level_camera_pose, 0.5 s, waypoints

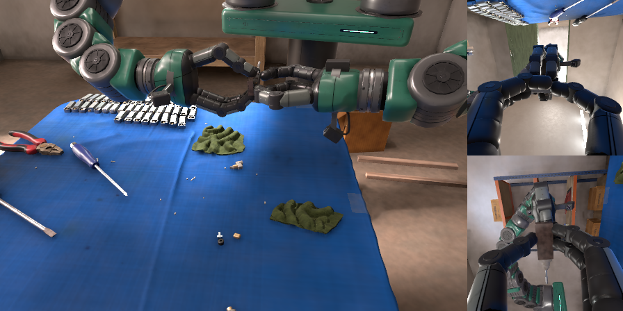R 18 206 497, 97 -2 -25, 2 100 0, 17, tips 0 -18 145, 12 16 146, -12 16 146. L 33 211 489, -93 10 34, -35 -8 -93, 11, tips 0 15 131, 12 0 124, -12 -26 134. Camera 1088, -1 57 82, 100 2 0
R505551374597498475502600500017t500500500i500500500m500500500 L508553372407510534465492407011t500500500i500500500m500500500

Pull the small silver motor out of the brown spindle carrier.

R504551374597498474502600500002t500527487i500477489m500476489 L509553374407510534465491407000t500483488m500529482
